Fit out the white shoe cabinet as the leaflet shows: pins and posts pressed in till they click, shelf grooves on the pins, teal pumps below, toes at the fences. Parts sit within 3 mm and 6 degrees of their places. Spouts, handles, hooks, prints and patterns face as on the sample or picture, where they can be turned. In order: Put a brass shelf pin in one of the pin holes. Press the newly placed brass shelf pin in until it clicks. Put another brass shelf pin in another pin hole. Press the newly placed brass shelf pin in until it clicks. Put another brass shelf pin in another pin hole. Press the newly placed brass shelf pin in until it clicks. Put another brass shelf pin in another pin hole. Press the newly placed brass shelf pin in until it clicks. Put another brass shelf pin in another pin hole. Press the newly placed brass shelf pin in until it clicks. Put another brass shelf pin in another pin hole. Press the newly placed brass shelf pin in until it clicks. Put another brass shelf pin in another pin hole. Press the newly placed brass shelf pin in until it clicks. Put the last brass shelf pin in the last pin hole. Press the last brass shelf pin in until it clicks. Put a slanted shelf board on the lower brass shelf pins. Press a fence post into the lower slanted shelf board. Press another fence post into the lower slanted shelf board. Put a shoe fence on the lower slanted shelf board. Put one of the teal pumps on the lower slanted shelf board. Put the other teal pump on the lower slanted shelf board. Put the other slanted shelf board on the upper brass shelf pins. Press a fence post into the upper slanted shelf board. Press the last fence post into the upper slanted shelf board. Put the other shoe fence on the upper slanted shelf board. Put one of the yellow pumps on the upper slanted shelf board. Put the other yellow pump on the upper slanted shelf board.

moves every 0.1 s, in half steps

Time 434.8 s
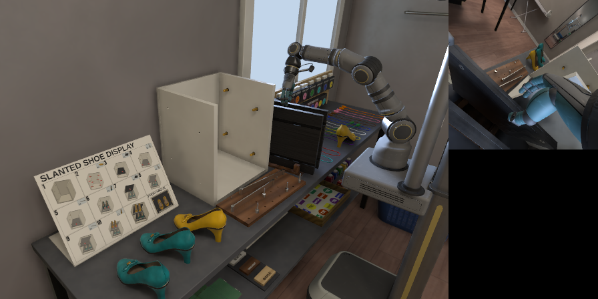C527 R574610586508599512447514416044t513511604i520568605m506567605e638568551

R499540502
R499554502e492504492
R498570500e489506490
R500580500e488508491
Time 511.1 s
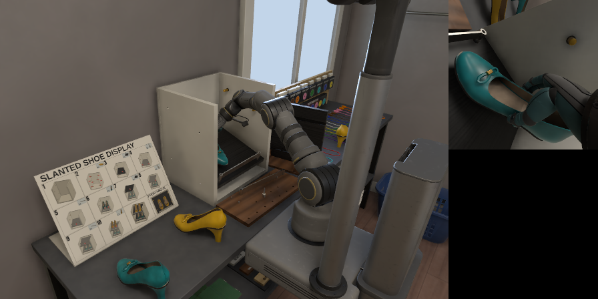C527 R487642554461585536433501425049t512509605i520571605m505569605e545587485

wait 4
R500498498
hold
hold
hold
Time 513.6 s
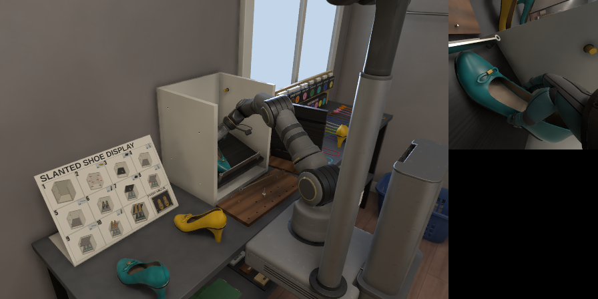C527 R491650551460584535435500424049t512509605i520571605m505569605e544585484

Rt501521497i499490499m500491499
Rt500507500i500497500m500497500
Rt500499500i500501500m500501500
Rt500499500i500501500
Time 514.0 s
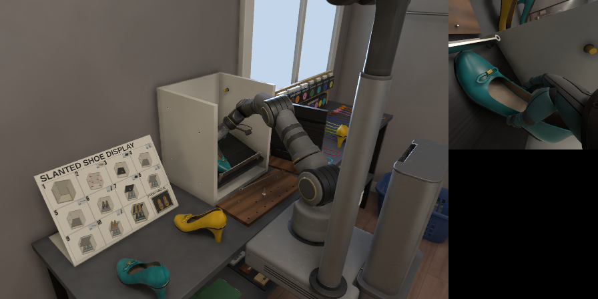C527 R491650551460584535435500424053t513506605i520572605m505571606e544585484

Rt500499500i500501500m500502500
Rt500499500i500502500m500502500
Rt500495500i500505500m500505500
R500500500t500490500i500511500m500509500
Rt500492500i500507500
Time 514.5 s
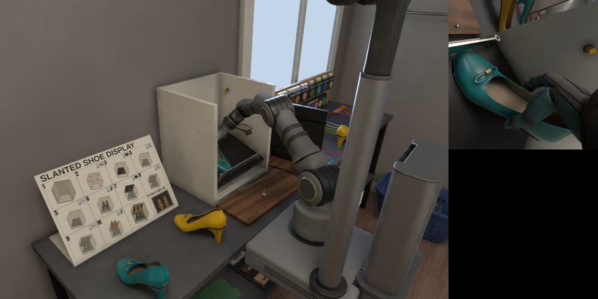C527 R491650551460584535435500424069t512498605i520582605m506578606e544585484

Rt500497500i500502500
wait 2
Rt500501500i500499500
hold
R500498500
R503492497
R508482492
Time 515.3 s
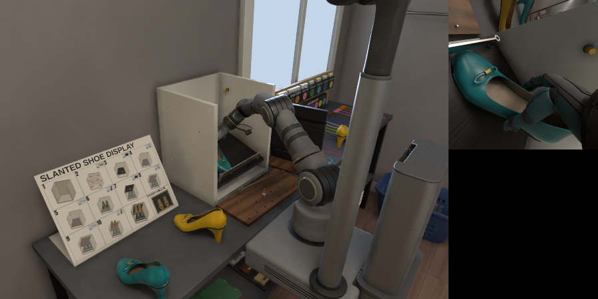C527 R491650550460584535435500424070t513498605i520580605m506581606e544585484

R516470488
R520458481t500497500i500503500m500503500
R532448470498500499500
R544442453495498495500
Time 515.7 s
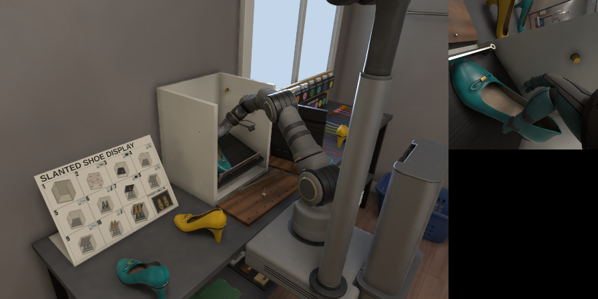C527 R494644547460585535434500424076t512495605i520583605m506583606e546580481

R564458430489496488500
R575478407483494481500
R579504389478492476500
R574518376475492473500
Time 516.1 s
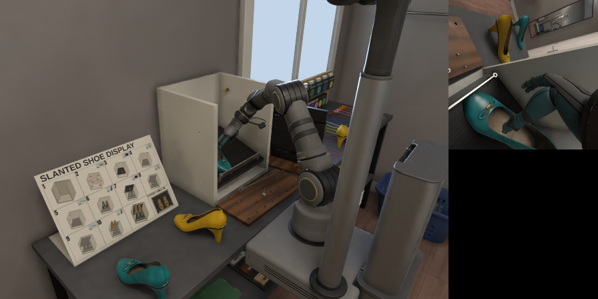C527 R505640533467590527437500423076t513495605i520583605m506584606e550570472

R555526366475492473500
R535530358477494472500
R505530355480496476500
R479528355483496479500
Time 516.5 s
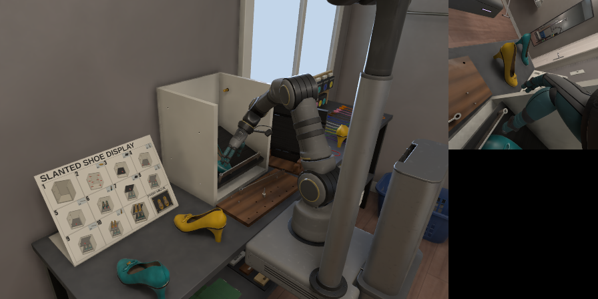C527 R511645511479596516439500421076t513495605i520583605m506584606e553563462

R453524359486498483500
R434522365487498487500
R419518371489500488500
R411516375491500490500
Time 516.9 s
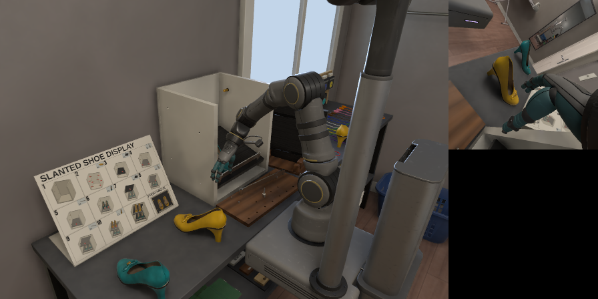C527 R501648490486599510439499421076t513495605i520583605m506584606e554559453

R406516378492500492500
R403514381492500492500e473500471
R403514381492498492500
R403514381491498490500
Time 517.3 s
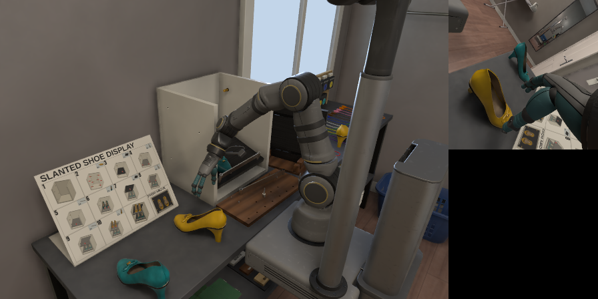C527 R486651471491599506439499420076t513495605i520583605m506584606e551559449

R404516379489498488500
R406514376489498486500
R407514376486496485500
R409510375486496483500
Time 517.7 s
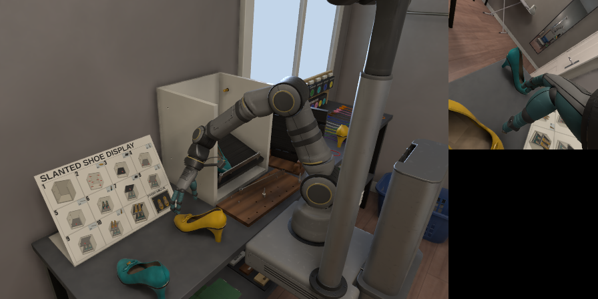C527 R472653452499600500441499420076t513495605i520583605m506584606e544561446

R409508375486498483500
R407504376485500481500
R406502378485502481500
R406502380485504481500
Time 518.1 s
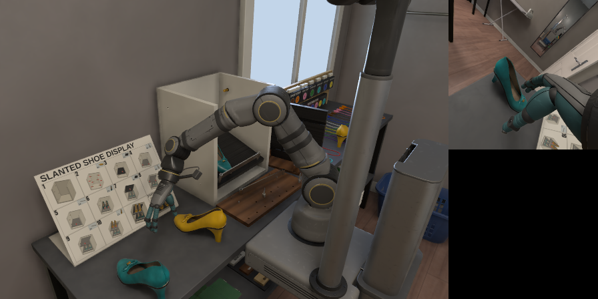C527 R458654433510599492441500419076t513495605i520583605m506584606e533567444

R411502389486506483500e427556468
R419502400488506484500
R436506420491506488500
R453510439494504491500
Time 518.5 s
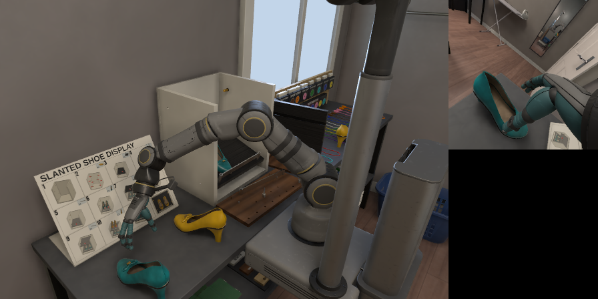C527 R446655417519597486439501421076t513495605i520583605m506584606e522576439

R473516461495502495500
R486520476
R495516489498502499500
R499510496
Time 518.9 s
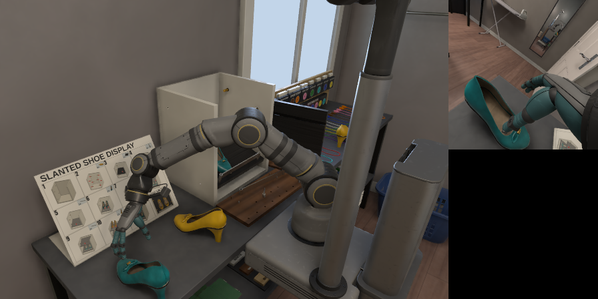C527 R443658413521597484438501422076t513495605i520583605m506584606e519580438

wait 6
R501498504
hold
hold
R504508501
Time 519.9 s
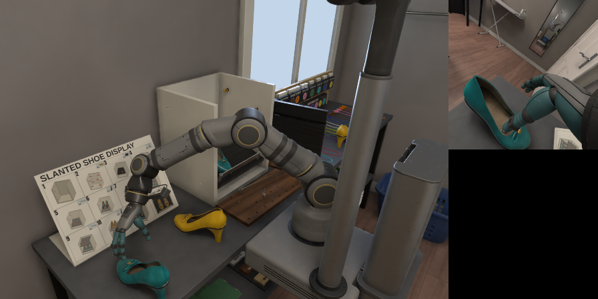C527 R443658413521597484437501422076t513495605i520583605m506584606e518580438

R508516500
R512528499500502502500
R514538499499504502500
R518554496
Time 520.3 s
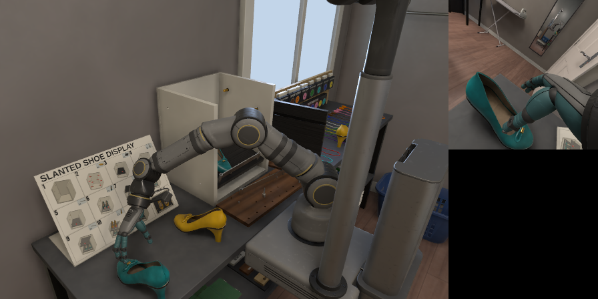C527 R444662412520597484437500422076t513495605i520583605m506584606e518580438

R519566494
R519570492500502500500
R516566490t500502500i500498500m500498500
R513554493t500504500i500495500m500496500
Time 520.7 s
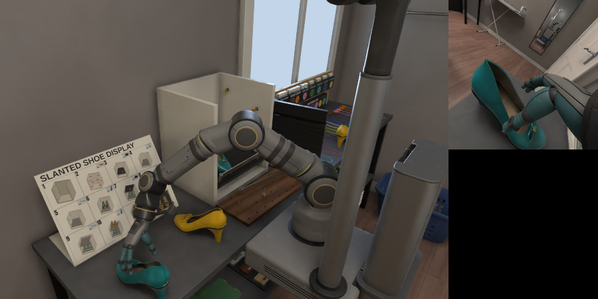C527 R447672411520597483436500423075t513495605i520583606m506584606e517583439

R511544493m500496500
R507532496t500503500i500496500m500496500
R507524496t500503500i500496500m500496500
Rt500503500i500496500m500496500
